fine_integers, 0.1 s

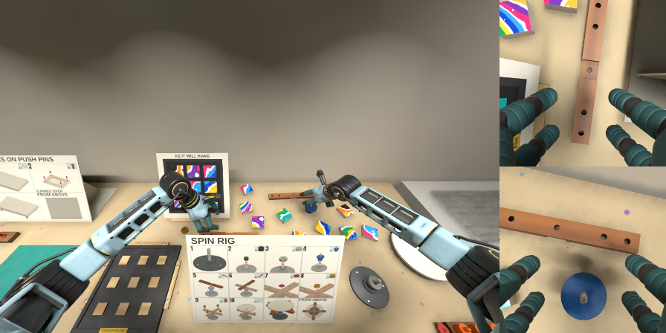R 588 -279 91, 48 13 -86, 26 -97 0, 72, tips 19 -44 131, 19 44 131, -19 44 131, -19 -44 131. L 453 141 127, 3 -32 -95, -99 -11 1, 43, tips 19 29 131, 19 -29 131, -19 -29 131, -19 30 131. Base. Head 0 43. Camera 137 0 698, 73 0 -68, 0 -100 0
58766,-27888,9109,-29422,-3909,-7925,7164,1858,-4385,13116,1857,4398,13111,-1857,4418,13107,-1857,-4383,13122,45262,14071,12655,21618,-19283,3536,4254,1858,2939,13122,1857,-2935,13143,-1857,-2938,13094,-1857,2970,13150,0,0,0,11,7505

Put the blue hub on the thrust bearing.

58771,-27897,9123,-29419,-3910,-7920,7128,1858,-4366,13116,1857,4398,13114,-1857,4390,13107,-1857,-4349,13123,44854,13515,6850,20971,-20808,2675,4316,1858,3002,13125,1857,-2960,13144,-1857,-2915,13096,-1857,2989,13151,0,-11,0,2,7506
